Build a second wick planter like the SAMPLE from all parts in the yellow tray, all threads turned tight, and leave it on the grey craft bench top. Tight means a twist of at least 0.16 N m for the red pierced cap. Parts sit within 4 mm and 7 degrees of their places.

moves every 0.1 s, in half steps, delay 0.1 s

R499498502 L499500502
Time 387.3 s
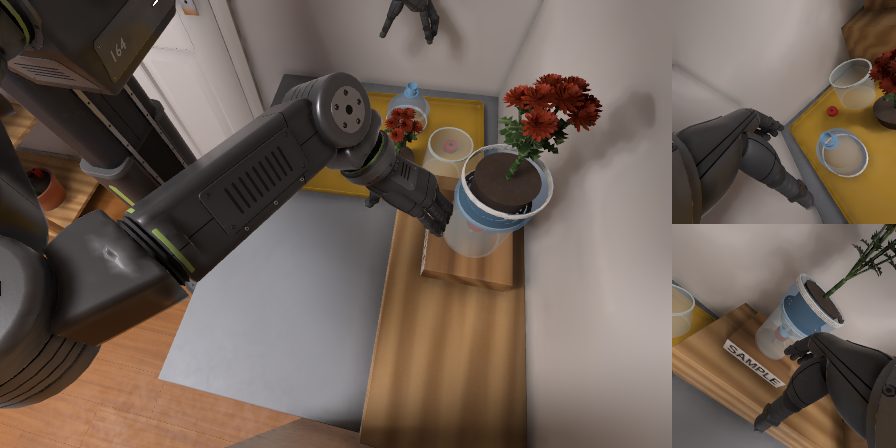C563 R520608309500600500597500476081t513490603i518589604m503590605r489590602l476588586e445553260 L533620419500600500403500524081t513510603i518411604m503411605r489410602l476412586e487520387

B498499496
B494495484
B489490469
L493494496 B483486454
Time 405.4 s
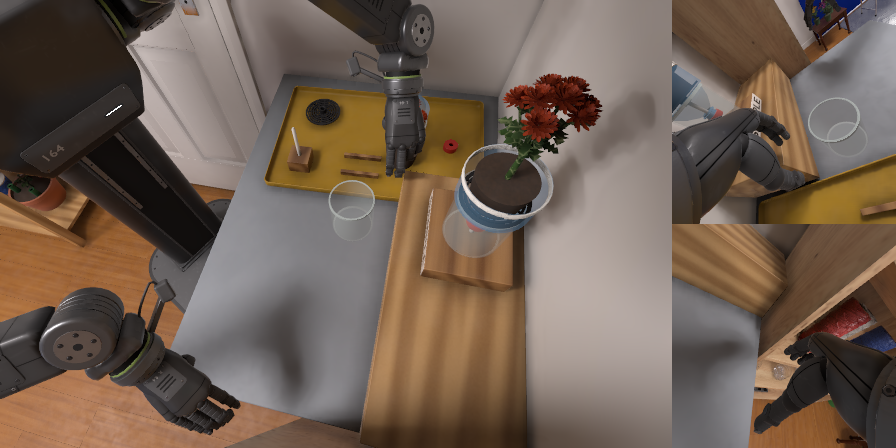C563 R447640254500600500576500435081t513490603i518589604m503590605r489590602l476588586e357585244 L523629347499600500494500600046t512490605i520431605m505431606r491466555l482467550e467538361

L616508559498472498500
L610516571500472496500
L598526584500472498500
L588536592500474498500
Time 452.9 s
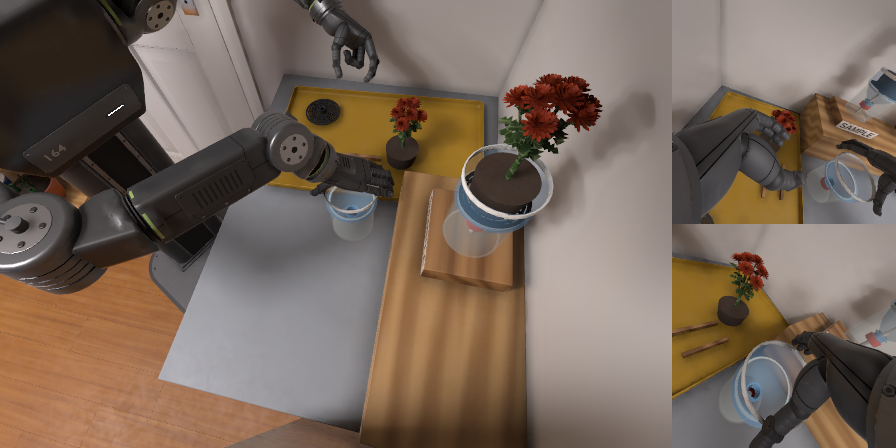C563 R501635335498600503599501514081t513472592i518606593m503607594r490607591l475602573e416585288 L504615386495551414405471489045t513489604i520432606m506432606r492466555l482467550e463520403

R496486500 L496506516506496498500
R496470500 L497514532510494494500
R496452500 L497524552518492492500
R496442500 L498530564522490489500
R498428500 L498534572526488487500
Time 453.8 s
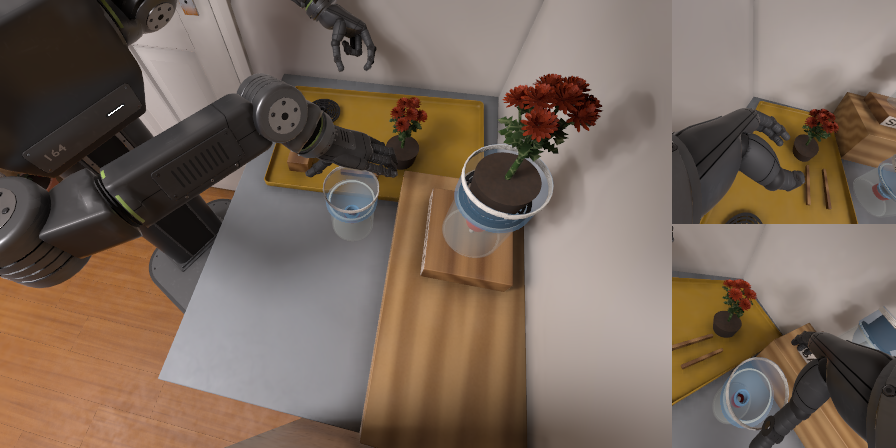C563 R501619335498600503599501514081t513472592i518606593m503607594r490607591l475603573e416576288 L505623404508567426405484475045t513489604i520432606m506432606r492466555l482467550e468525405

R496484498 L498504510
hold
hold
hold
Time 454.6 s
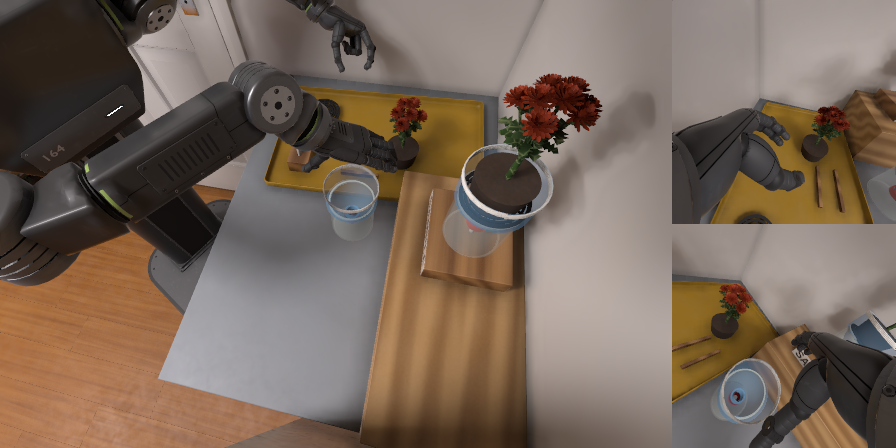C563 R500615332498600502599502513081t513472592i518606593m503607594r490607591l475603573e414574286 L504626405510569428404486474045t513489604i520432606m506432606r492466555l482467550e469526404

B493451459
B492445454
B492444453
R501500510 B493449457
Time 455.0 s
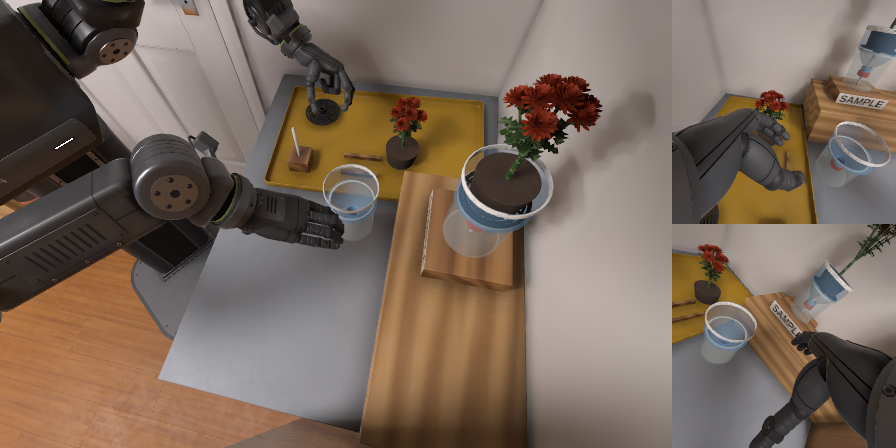C563 R476615300499600503600501501081t513472592i518606593m503607594r490607591l475603573e389574268 L490625372501569428402487486045t513489604i520432606m506432606r492466555l482467550e456526380

B494459465
B496473476
B498488489
hold
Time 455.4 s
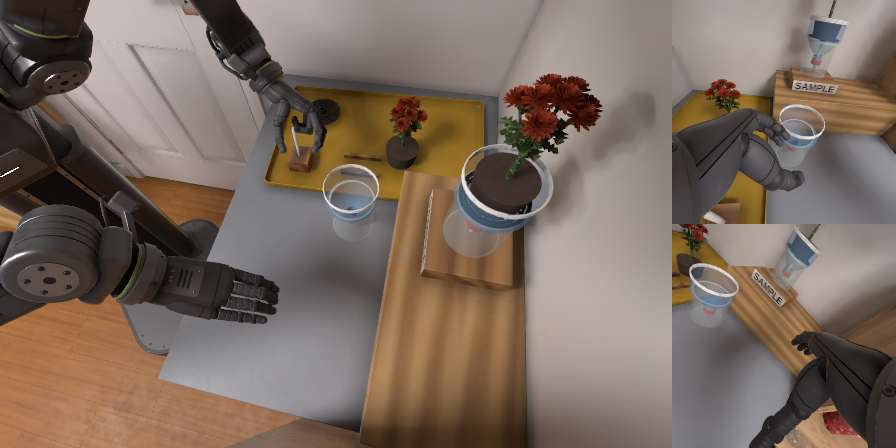C563 R458615282499600503600501492081t513472592i518606593m503607594r490607591l475603573e366574256 L478625352495569428401487494045t513489604i520432606m506432606r492466555l482467550e444526359

hold
hold
L493496498
hold
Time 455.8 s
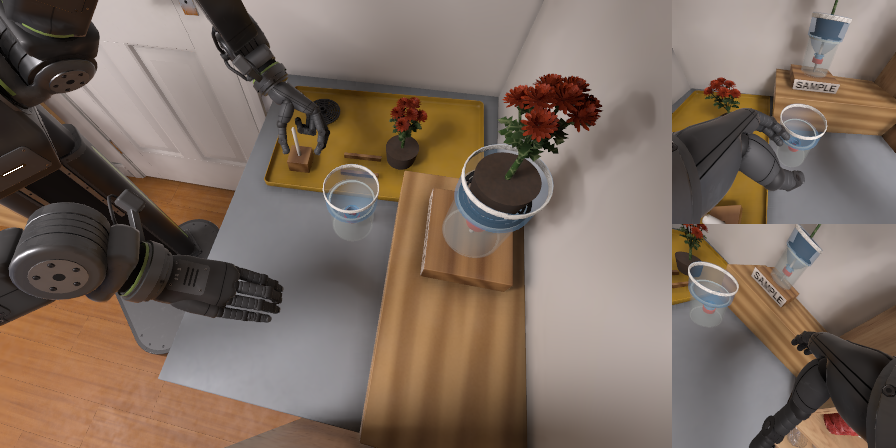C563 R459615282499600503600502491081t513472592i518606593m503607594r490607591l475603573e365574255 L479626352494569428401487495045t513489604i520432606m506432606r492466555l482467550e443526359

hold
hold
hold
L501506527508502498500t500495500i500505500m500506500
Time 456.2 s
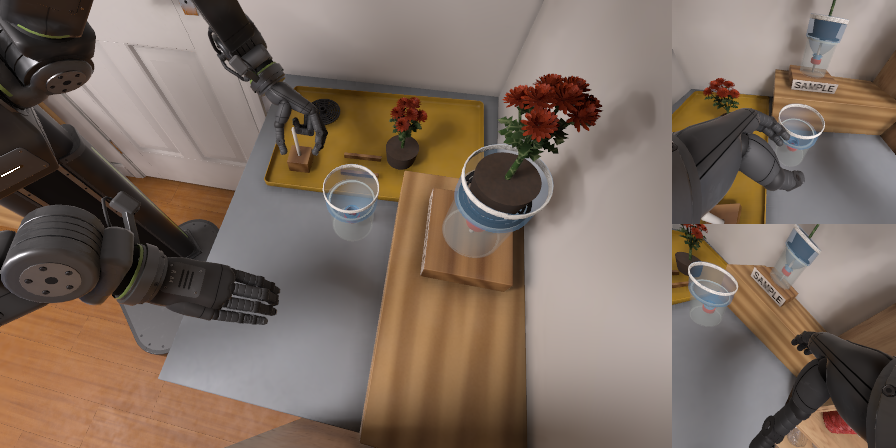C563 R458615282499600503600501491081t513472592i518606593m503607594r490607591l475603573e364574255 L478625351495569428401487495045t513489604i520432606m506432606r492466555l482467550e443526358

L501512553519504495500
L506520585530508494500t500495500i500505500m500506500
L511528605538510494500t500496500i500505500
L514532616542510493500i500503499m500503499
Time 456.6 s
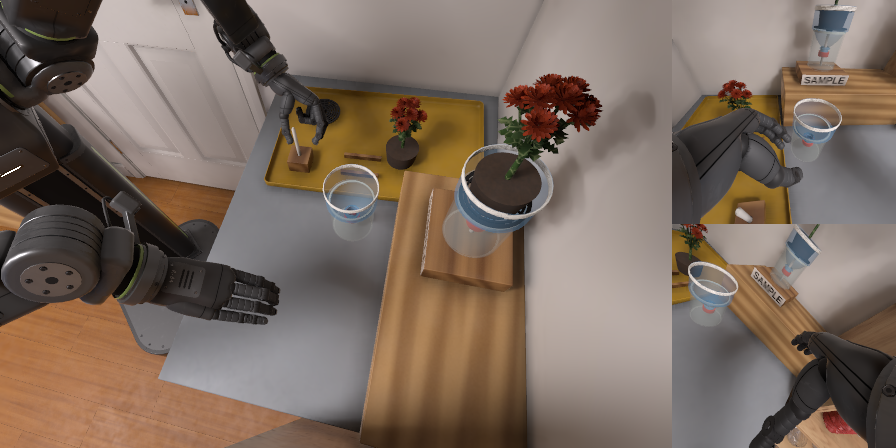C563 R458615282499600503600501491081t513472592i518606593m503607594r490607591l475603573e364574255 L479628362494577437401490497034t513484604i520438606m506439606r492466555l482467550e445528359

L513534621543510491500t500488498i500507499m499507498r500500498l500500499
L511536621543510491500t500499500i500501500m500501500r499500500l500500501e533544524
L508538620543510491500t500501500i500499500r500500501l500500501
L506540620544510493500m500497501r500500501
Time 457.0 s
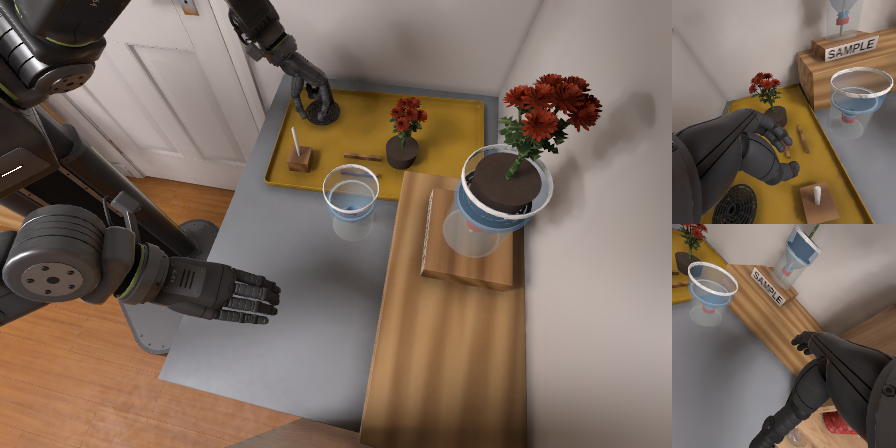C563 R458615282499600503600501491081t513472592i518606593m503607594r490607591l475603573e364574255 L482635384495591459400495501023t513478604i520442605m505443605r492466555l482467550e451535361

L506544618544510493500
L503550615543510491500
L501556607543510491500l500500499
L499554583537508492500
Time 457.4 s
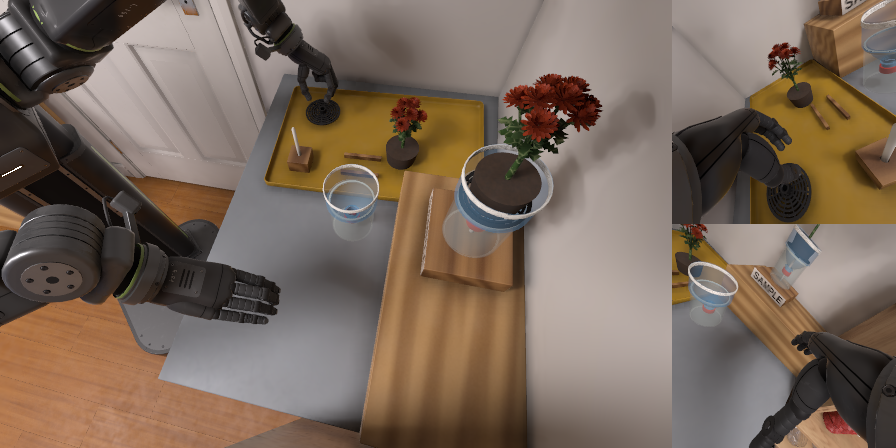C563 R458615282499600503600501491081t513472592i518606593m503607594r490607591l475603573e364574255 L484644405497599484400498507028t513481604i520440605m505441606r492466556l482467551e457545367

L498546556530504494500
L497528528
L497512511508500498500
hold
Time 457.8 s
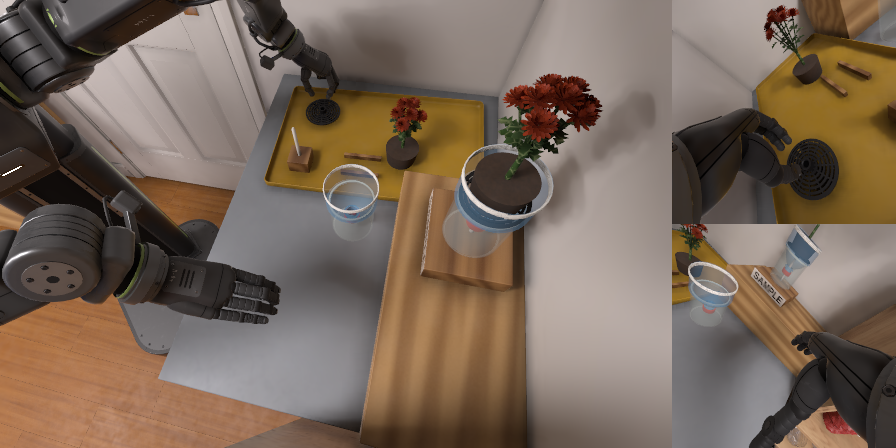C563 R458615282499600503600501491081t513472592i518606593m503607594r490607591l475603573e364574255 L484651415500600499401500510028t513481604i520440605m505441606r492466555l482467550e460553372

hold
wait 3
L499498498
hold
hold
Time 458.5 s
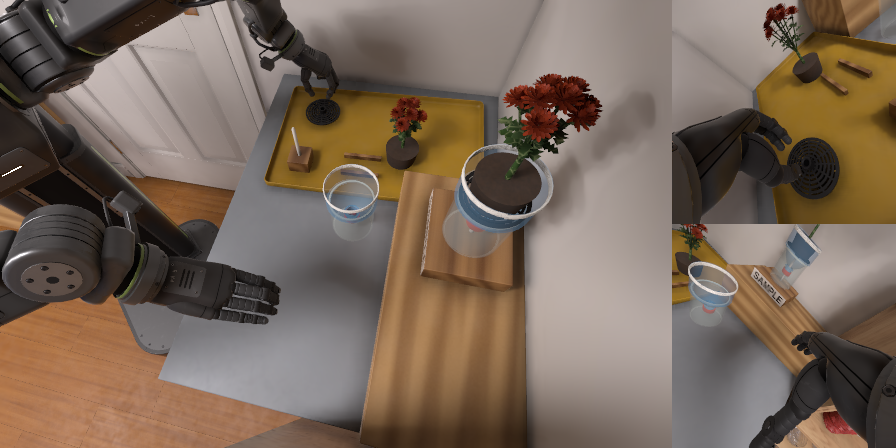C563 R458615282499600503600501491081t513472592i518606593m503607594r490607591l475603573e364574255 L484652415500600500400500510028t513481604i520440605m505441606r492466555l482467550e460553372

hold
L498510501
L496522501e502510516
L496532501500502500500e503516526
L496536501
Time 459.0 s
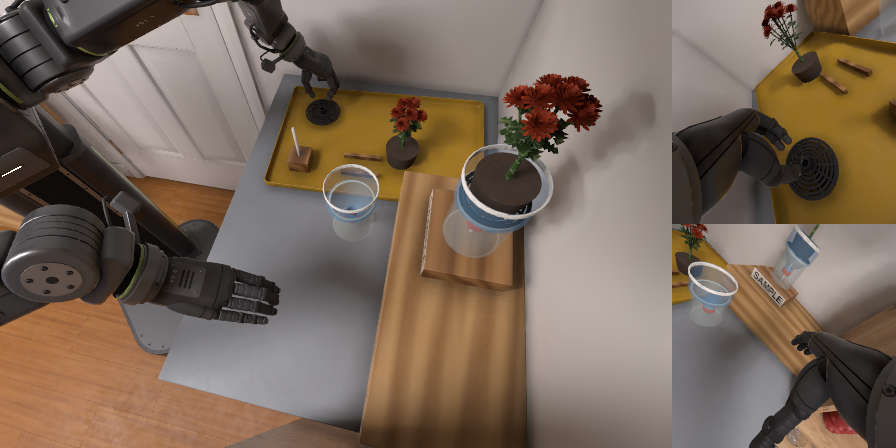C563 R458615282499600503600501491081t513472592i518606593m503607594r490607591l475603573e364574255 L484653415500600500401500510028t513481604i520440605m505441606r492466555l482467550e460554373

L498538501
L498538501t500498500i500502500m500503499
L498532501t500496500i500504500m500506499
L496522501m500505500
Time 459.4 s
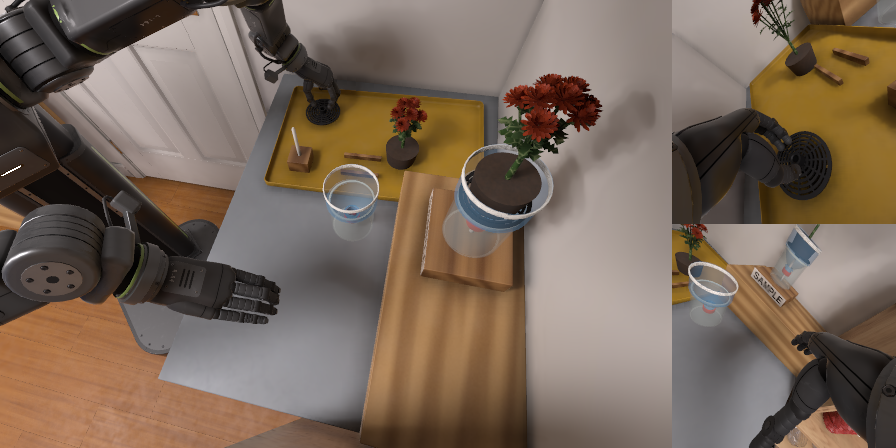C563 R458615282499600503600501491081t513472592i518606593m503607594r490607591l475603573e364574255 L484660415500600500401500511027t513480604i520441605m505441605r492466555l482467550e461558377

L496510501t500496500i500504500m500504500
Lt500497500i500504500m500504500
L498500501t500497500i500504500m500505500
Lt500497500i500504500m500504500
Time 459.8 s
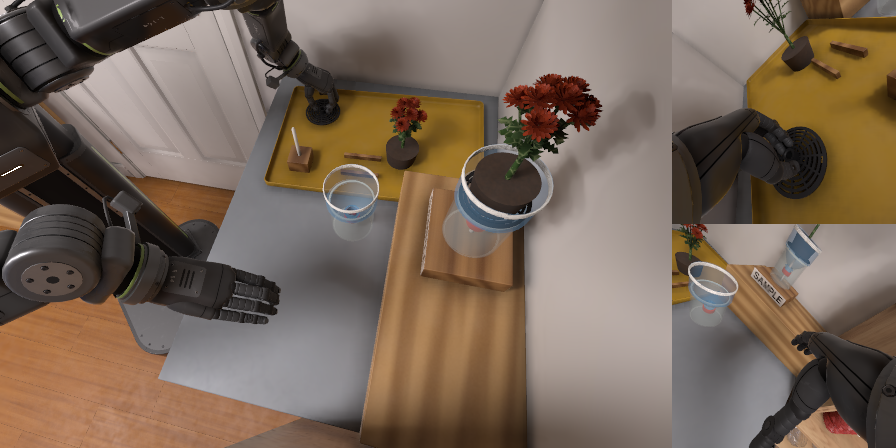C563 R458615282499600503600501491081t513472592i518606593m503607594r490607591l475603573e364574255 L484663416500600500401500511017t513476604i520446605m505448605r492466555l482467550e461560379

Lt500501500i500504500m500499500
Li500504500m500499500
Lt500498500i500500499m500502500
L498494499t500491498i499501499m500505499r500500499
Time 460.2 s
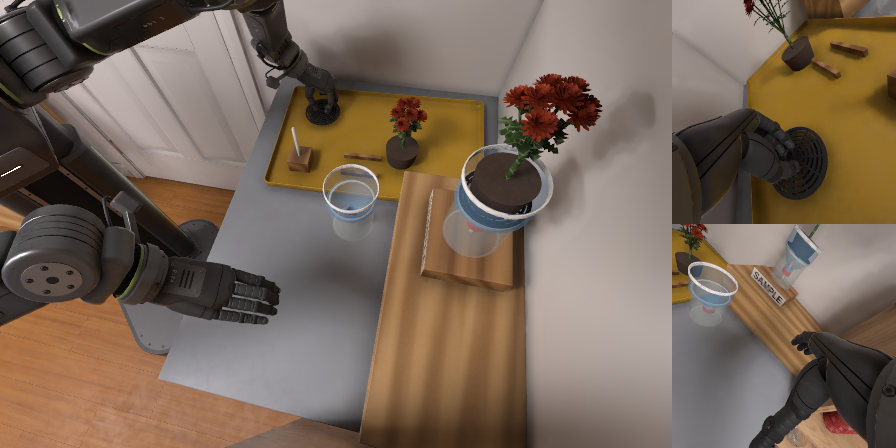C563 R458615282499600503600501491081t513472592i518606593m503607594r490607591l475603573e364574255 L484664416500600500401500511014t513476604i520450605m505449605r492466555l482467550e461560379

L497478497r500500497l501500498
L499456490499502498500i500502500m500504498
L504434466499508498500t500492498i500504499m500505498r500500497l501500498
L509420440500512500500t500491497m500506497l500500498
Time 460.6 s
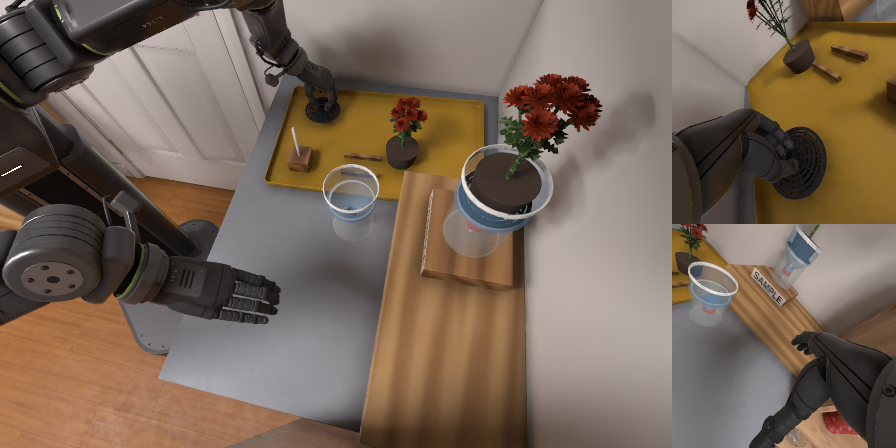C563 R458615282499600503600501491081t513472592i518606593m503607594r490607591l475603573e364574255 L484660415500600500401500511012t513474604i520449605m505450606r492466553l482467548e461558376

L513420416500514500500t501489497i499504499r500500498l500500498e478432417
L517424405500514500500t501488497i499504499m499507497r500500498l500500498e470432415
L518430400500514500500t501488496i499505498r500500498e464436416
L519434398500514500500r500500498l500499498e458442418
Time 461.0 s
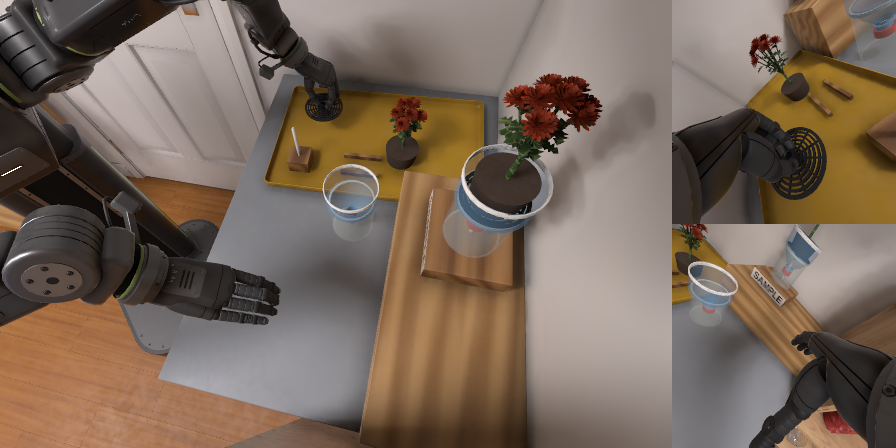C563 R458615282499600503600501491081t513472592i518606593m503607594r490607591l475603573e364574255 L487647402500600500402500519011t513473604i520450605m505450605r492467551l482467546e458547363

L518438394500514500500r500499498e454446419
L519440392498514501500e449450424
L519442392498516501500e446456429
L519444392498516501500e446460434
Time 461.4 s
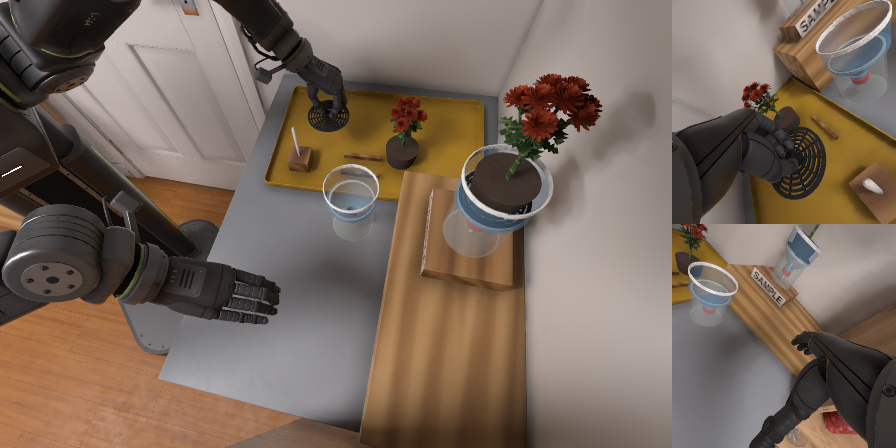C563 R458615282499600503600501491081t513472592i518606593m503607594r490607591l475603573e364574255 L490636383500600501404500527011t513473604i520450605m505450605r492466548l482466544e450537348

L519448392500514500500r499499499l500499499e445466438
L521450389500514500500e444470442
L520454387500514500500e445478448
L520456385498514501500e450484451
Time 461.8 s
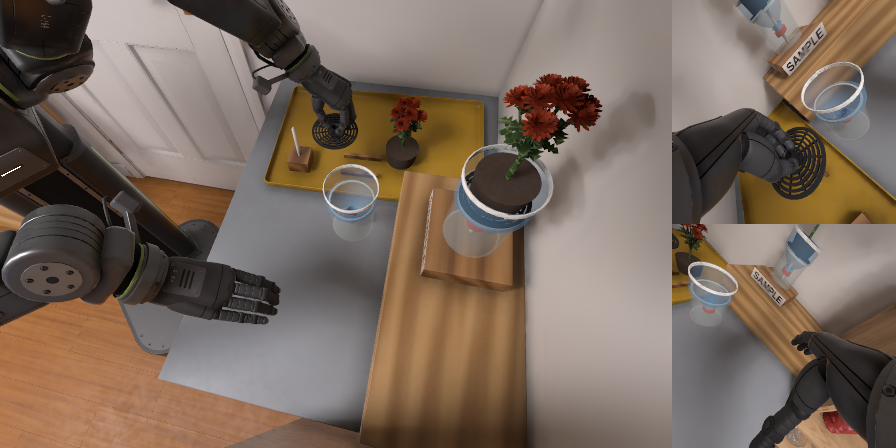C563 R458615282499600503600501491081t513472592i518606593m503607594r490607591l475603573e364574255 L495627364500600501407500535010t513473604i520450605m505450605r491465548l482465543e439530336

L520464385498514499500e457492453
L520474387499514498500e466500457
L516492409499512498500
L510508435500510500500t499491497i499503499r500499499
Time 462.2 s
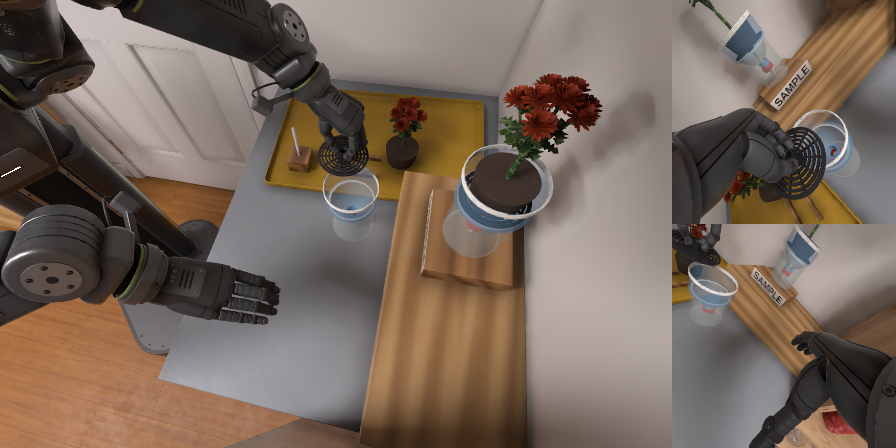C563 R458615282499600503600501491081t513472592i518606593m503607594r490607591l475603573e365574255 L499620343500600501410500543010t513473604i520450605m505450605r491465547l482465543e431528327

L504512468t500489497i499504499
Lt499493498i500503499m500505497
hold
hold
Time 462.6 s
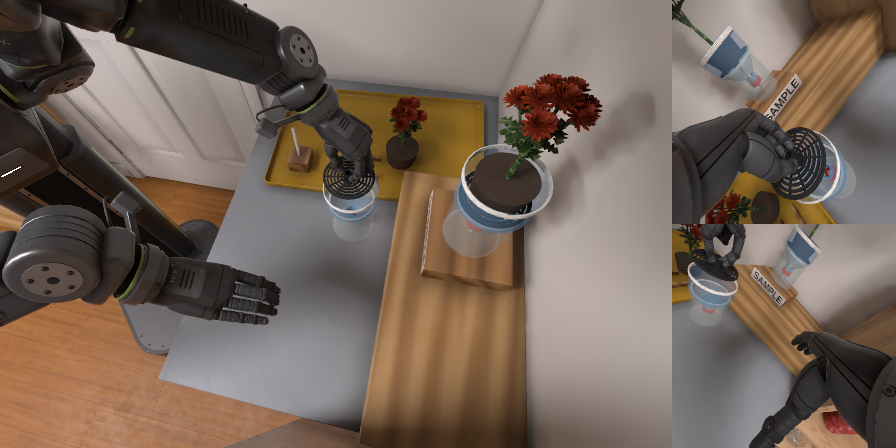C563 R458615282499600503600501491081t513472592i518606593m503607594r490607591l475603573e365574255 L500622335500600501412500547011t513473604i520450605m505450605r491464547l482465543e430530324

Lt500492498i499502500
hold
hold
L499510498
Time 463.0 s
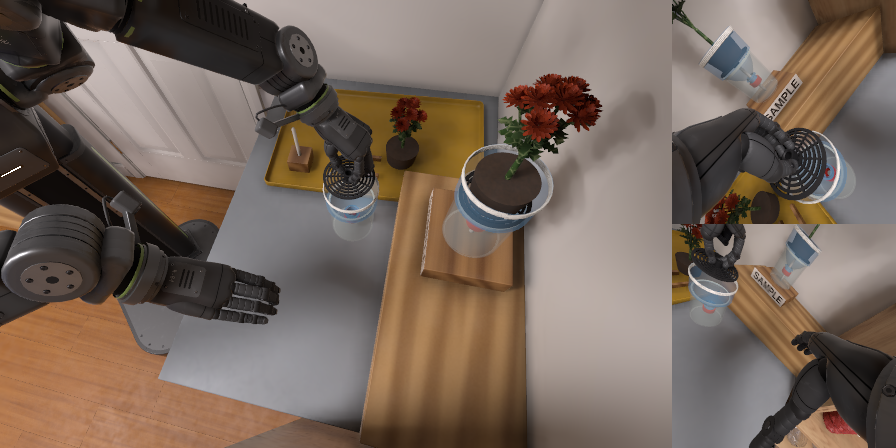C563 R458615282499600503600501491081t513472592i518606593m503607594r490607591l475603573e364574255 L500622335500600500412500547011t513474604i520450605m505450605r491464547l482465543e430530324

L501524498
L499538498
L499544498
L498546499
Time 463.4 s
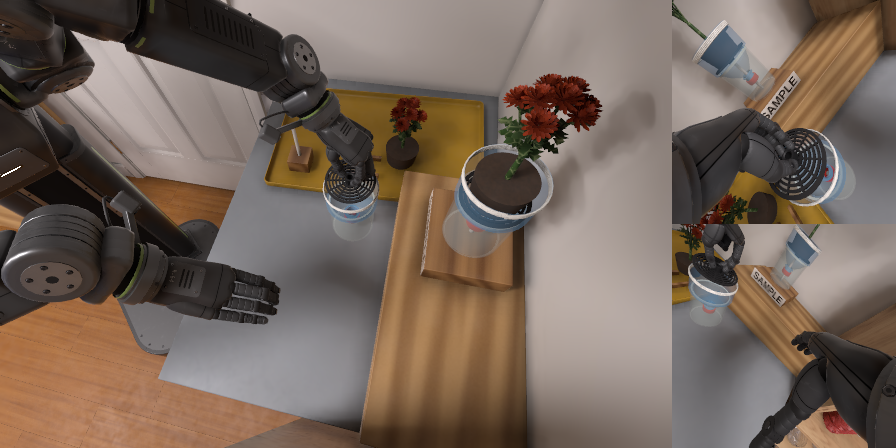C563 R458615282499600503600501491081t513472592i518606593m503607594r490607591l475603573e365574255 L501625334500600501412500547011t513474604i519450605m505450605r491464547l482465543e432532323

L496546501e525532493
L496546501
L496544501
L498536501
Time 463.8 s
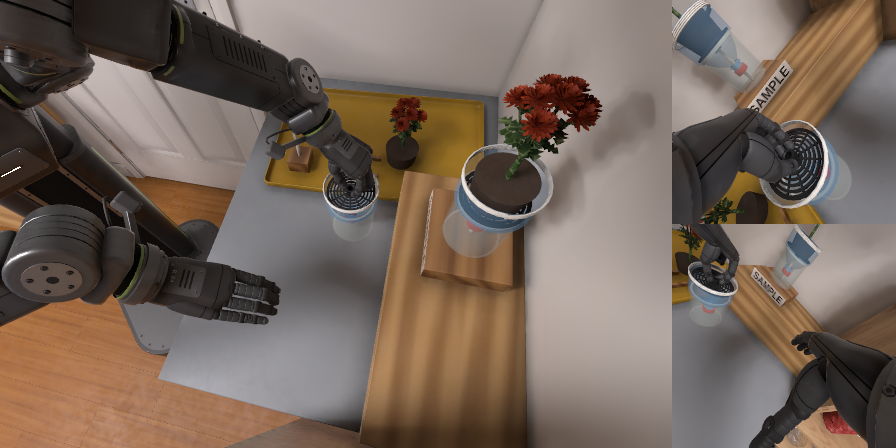C563 R458615282499600503600501491081t513472592i518606593m503607594r490607591l475603573e364574255 L501634334500600501412500547011t513474604i519450605m505450605r491464547l482465543e436538322

L498526501t500494499m500504499
L496514501t500498500i500501500m500501500
Lt500501500i500499500m500499500
Li500498500
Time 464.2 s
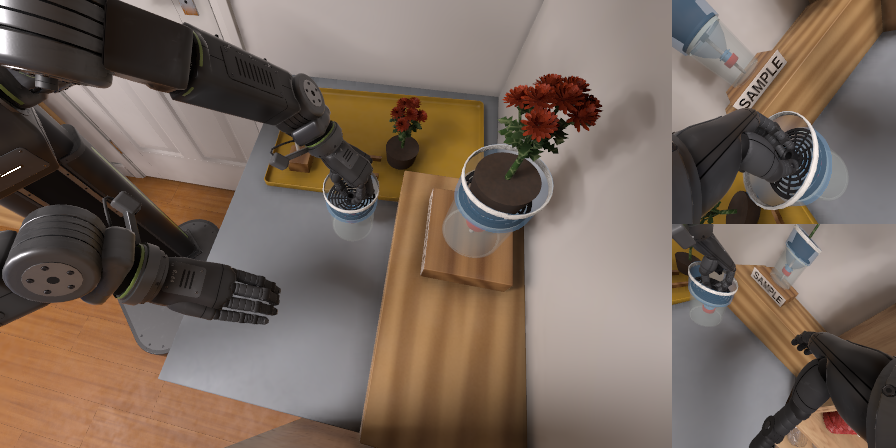C563 R458615282499600503600501491081t513472592i518606593m503607594r490607591l475603573e364574255 L501640334500600501412500547012t512474605i519450605m505449605r491464547l482465543e439542320

Lt500502500i500498500m500498500
Lt500502500i500497500m500498500
Lt500502500m500497500
Lt500501500i500496500m500497500r500500502l500501502
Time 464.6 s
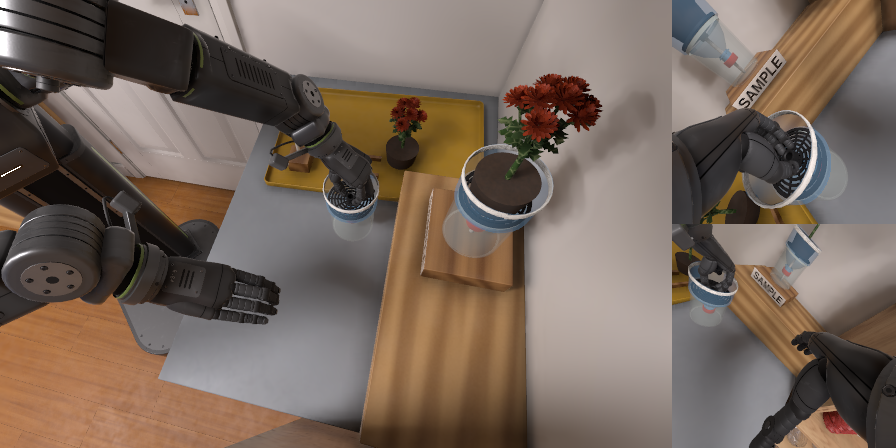C563 R458615282499600503600501491081t513472592i518606593m503607594r490607591l475603573e364574255 L501640334500600500412500547017t512476605i519448605m505447605r491464547l482465543e439542320

Lr500501503l501502503
Lr500502506l500501503
Lr500501503
Lr500500502l500500501
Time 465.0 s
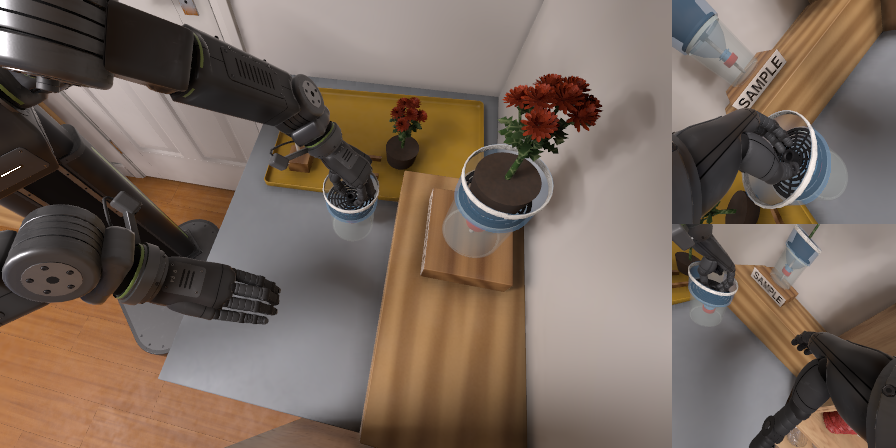C563 R458615282499600503600501491081t513472592i518606593m503607594r490607591l475603573e364574255 L501640334500600501412500547021t512477605i519444605m505444605r492466550l482467546e439542320

Lr500500502l500500501
Ll500500501
Ll500500501
Lr500500502l501500501
L498496501l501500501
L498480501l500500501
L498462501l500500501
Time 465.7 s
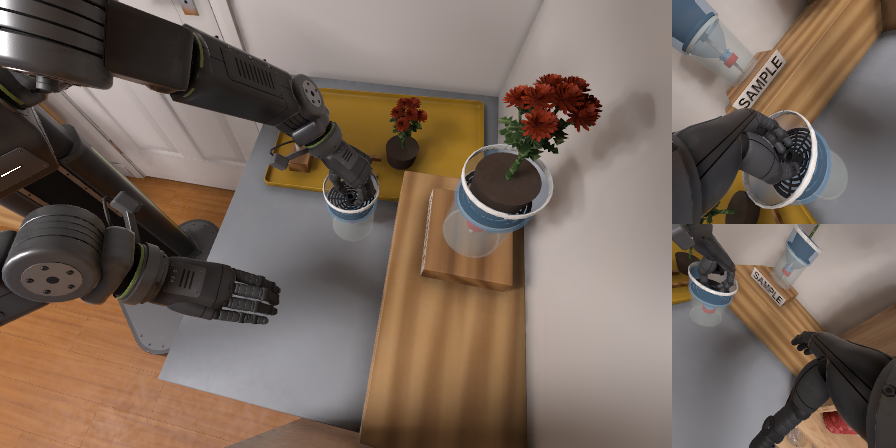C563 R458615282499600503600501491081t513472592i518606593m503607594r490607591l475603573e364574255 L501640334500600501412500547021t512477605i520444605m505444605r492466555l482467548e439542320

L496440501l500500501e477456516
L495424503t500499500i500501500e471446522
L482422519498502499500e468442527
L469430539497504497500e471448530
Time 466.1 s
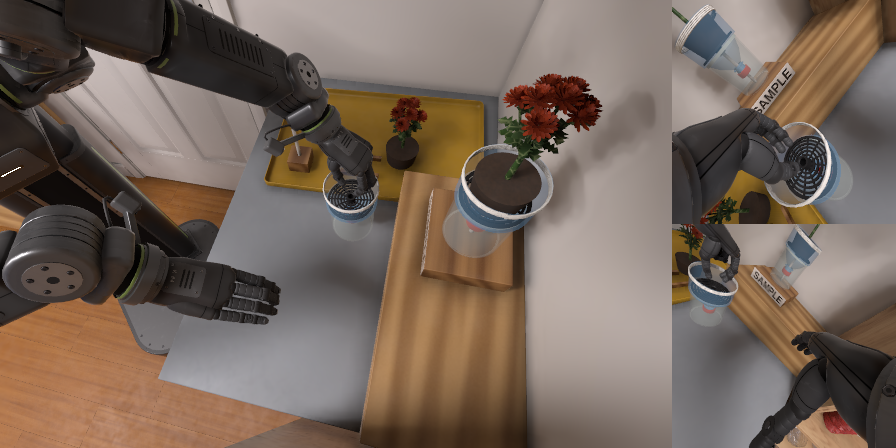C563 R458615282499600503600501491081t513472592i518606593m503607594r490607591l475603573e364574255 L501629335500600500412500547020t512477605i519444605m505444605r492466555l482467549e435536322

L451452566495504495500e482456536
L437474584495504495500e496466542
L430492597493504496500
L427502600492506494500
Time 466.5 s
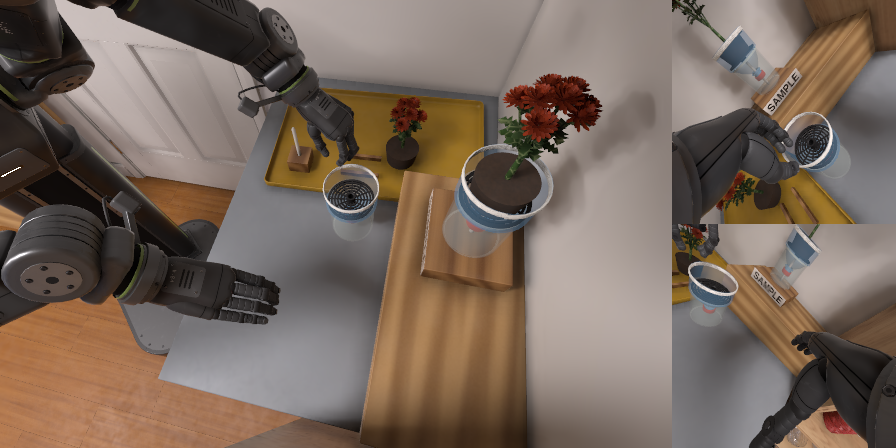C563 R458615282499600503600501491081t513472592i518606593m503607594r490607591l475603573e365574255 L492621346504600497413504549020t512477604i519445605m505444605r492466555l482467549e431527329

L427510602494506493500
L427516602495506495500e542500574
L429524599495504495500e549508586
L431532594495504495500
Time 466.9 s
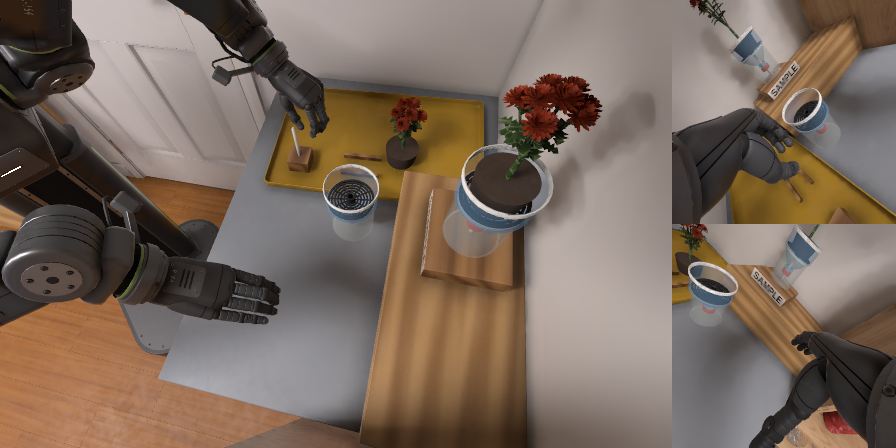C563 R458615282499600503600501491081t513472592i518606593m503607594r490607591l475603573e365574255 L480623364507599493415510552020t512477604i519445605m505444605r492466555l482467549e436525339

L443536577495504495500
L462534553497504497500e538522575
L478524526e519512551
hold
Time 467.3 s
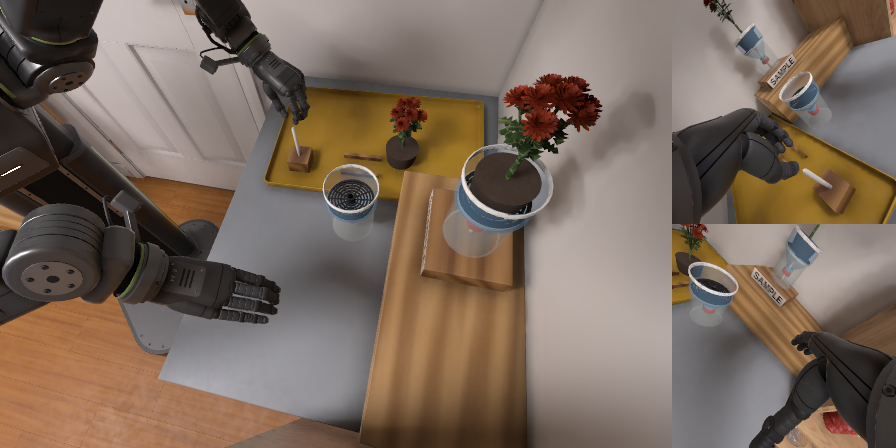C563 R458615282499600503600501491081t513472592i518606593m503607594r490607591l475603573e364574255 L472629375510599489417514554020t512477604i519445605m505444605r492466555l482467549e445528355

R496498499
hold
hold
L499512502
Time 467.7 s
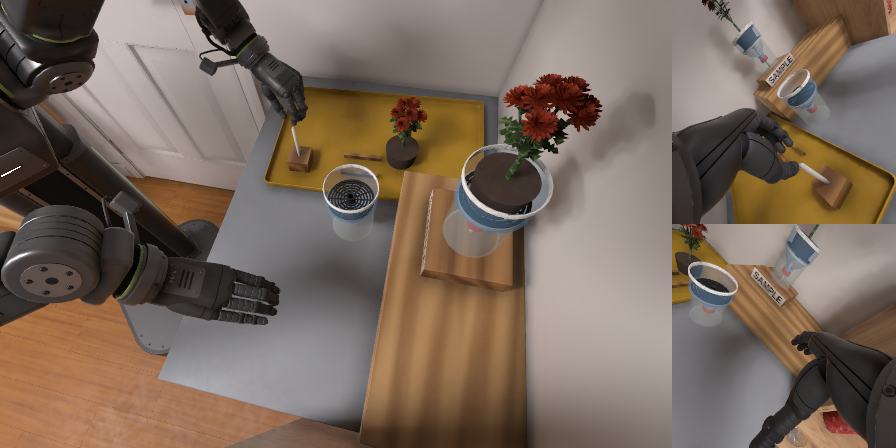C563 R458615282499600503600501491081t513472592i518606593m503607594r490607591l475603573e364574255 L471630376510599489417514554020t512477604i519445605m505444605r492466555l482467549e445528358

L499526504
L499538504
L499542502t500497500i500503500m500503500l501501501
L498536501t500495500i500505500m500505500
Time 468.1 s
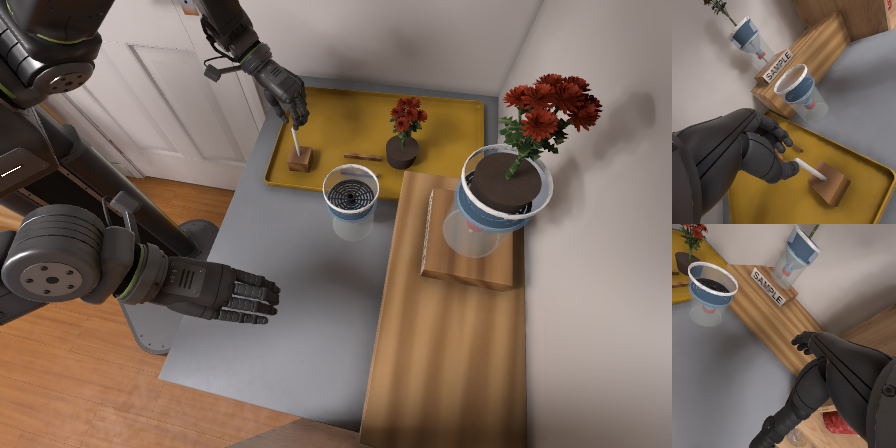C563 R458615282499600503600501491081t513472592i518606593m503607594r490607591l475603573e364574255 L471635377510599489417514554019t512476605i519445605m505444605r492466555l482467549e448531360

L496526499t500495500i500505500m501505500
L496514499t500495500i500506500m501505500
Lt500495500i500506500m500505500
Lt500495500i500506500m500506500
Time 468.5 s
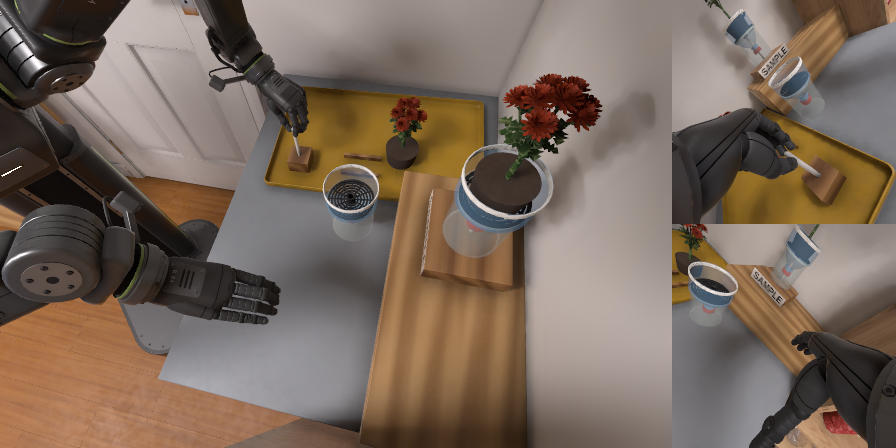C563 R458615282499600503600501491081t513472592i518606593m503607594r490607591l475603573e364574255 L471640377510599489417514554007t512470605i520452606m506451605r492466555l482468550e451535362

Lt500495500i500506500m500506500
Lt500498499i500502499m500501499
Lt501493497i499503498m499502498r500500499l500500499
Lr500500497l500500498
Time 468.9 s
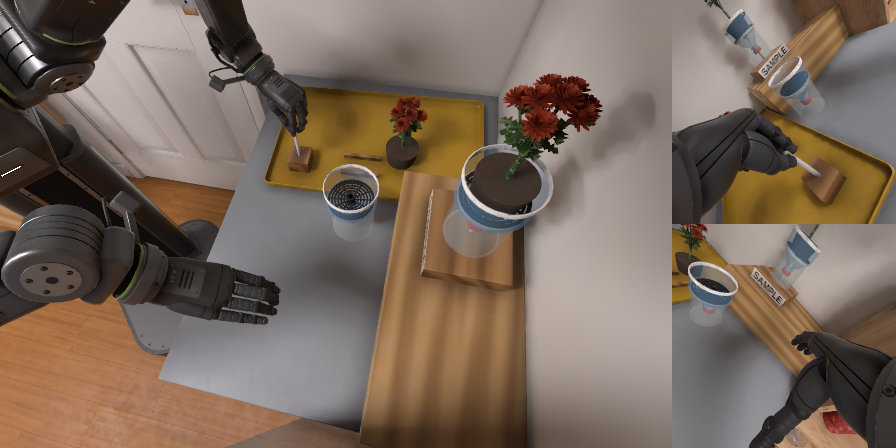C563 R458615282499600503600501491081t513472592i518606593m503607594r490607591l475603573e364574255 L471640377510599490417514554002t512469605i520456606m506454606r492466555l482468550e451536362

Lt501493498m500504498
Li500503499l500500498
L498496501r500500498l500500498
L498480501
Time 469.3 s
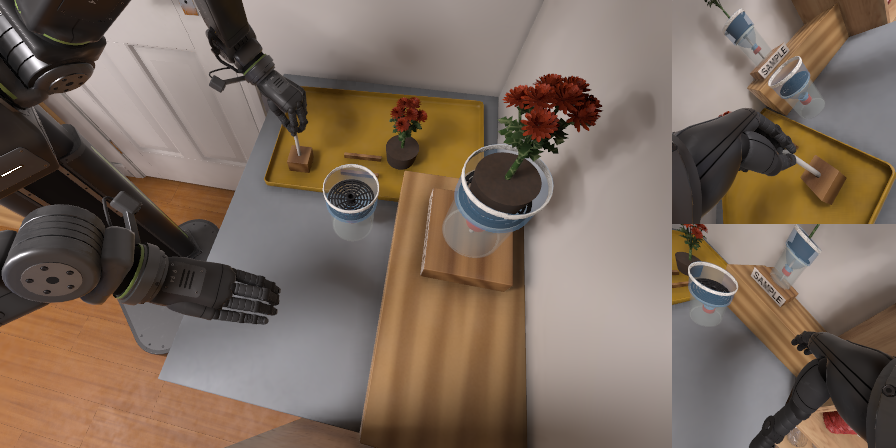C563 R458615282499600503600501491081t513472592i518606593m503607594r490607591l475603573e364574255 L471640377510599490417514554000t513467604i520456605m506454605r492466552l482467548e451536362

L498462501
L496440501t500494498r500499498l500499499
L498424499500498500500e454448465
L511412485500494500500e437440448
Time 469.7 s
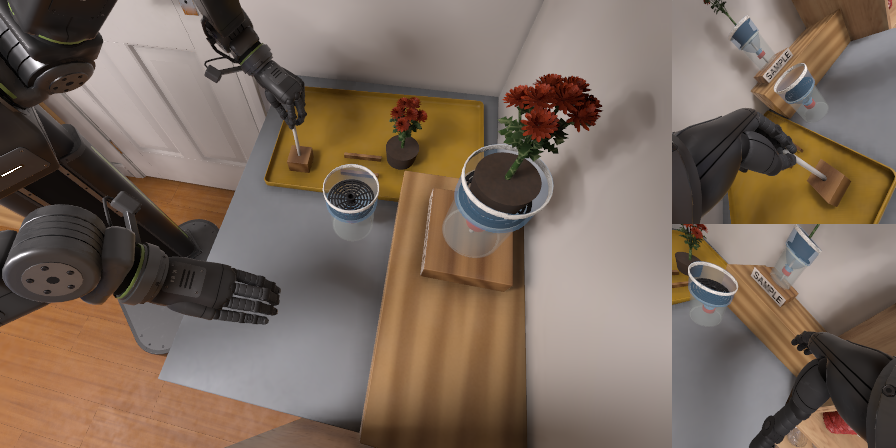C563 R458615282499600503600501491081t513472592i518606593m503607594r490607591l475603573e364574255 L471633377510599490417514554000t513467604i520456605m506454605r492466550l482467546e448532359

L525406469500488500500
L541410450500484500500
L551416435500482500500
L557424425499482498500
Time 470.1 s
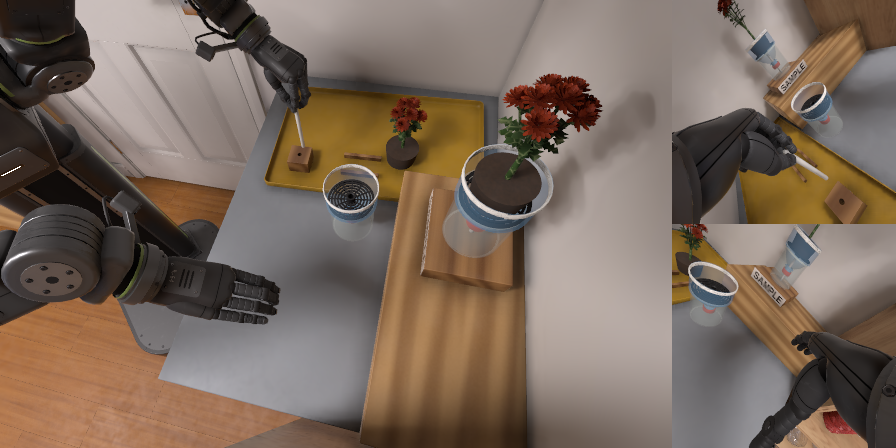C563 R458615282499600503600501491081t513472592i518606593m503607594r490607591l475603573e364574255 L476617371510599491413513548000t513467604i520456605m506454605r492465550l482466546e436521348

L558428423499482498500e429484425
L557432419499482498500e433488439
L556436415498482499500e434480470
L555442411498482499500e442474499
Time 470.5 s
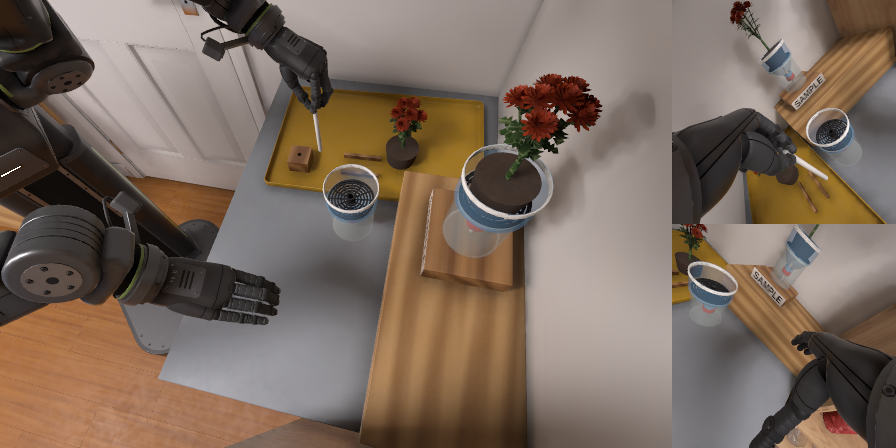C563 R458615282499600503600501491081t513472592i518606593m503607594r490607591l475603573e365574255 L487605357511599492408513538000t513467604i520456605m506454605r492465550l482466546e422518334

L554450407499482498500e456470522
L553472408499482498500e479482522
L546498414499482498500e504502501
L530532441
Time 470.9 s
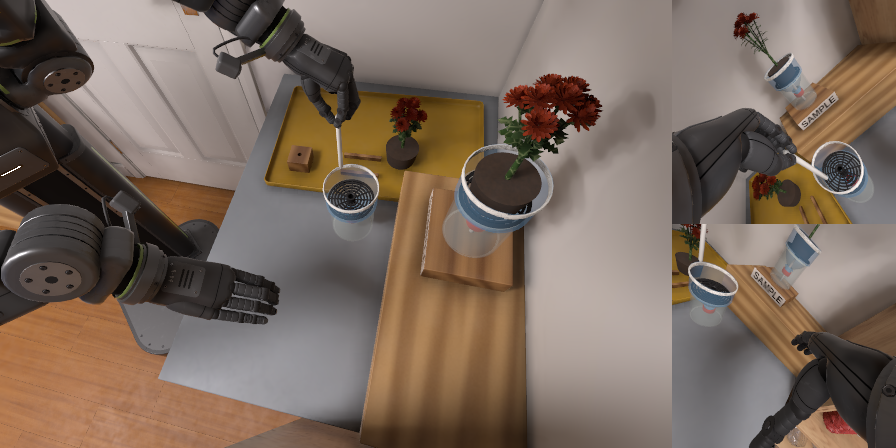C563 R458615282499600503600501491081t513472592i518606593m503607594r490607591l475603573e365574255 L498598341512599493405514527000t513467604i520457605m506454605r492465550l482466546e414513335

L513552470
L502556491
L498544501
L497524503
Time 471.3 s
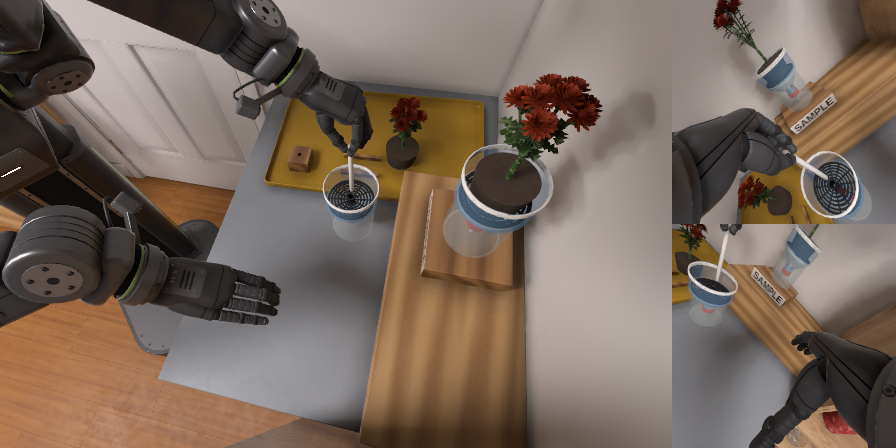C563 R458615282499600503600501491081t513472592i518606593m503607594r490607591l475603573e365574255 L501606335513599493404514523000t513467604i520457605m506454605r492465550l482466546e418518330

hold
hold
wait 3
L496502499502500501500
L496506499503500503500
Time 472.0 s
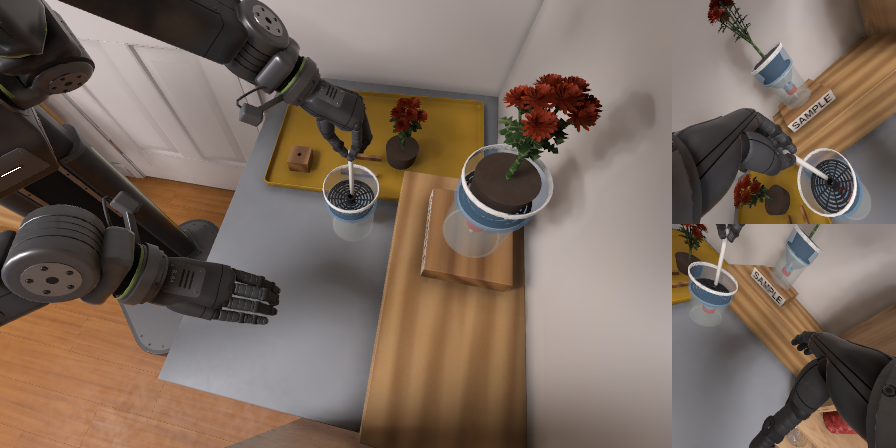C563 R458615282499600503600501491081t513472592i518606593m503607594r490607591l475603573e365574255 L501608335513599493404514524000t513467604i520457605m506454605r492465550l482466546e420520327

L496508499
L496508499
L496510501
L496514501
